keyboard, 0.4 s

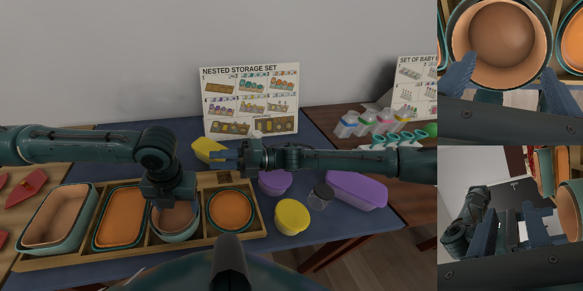R -12 353 319, -100 0 -4, 0 100 0, 31. L -105 421 221, 1 100 1, 100 -1 -6, 78. Base. Head 3 43. Camera 517, 0 68 73, 100 0 0

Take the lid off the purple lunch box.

B -18 -66 -6.4
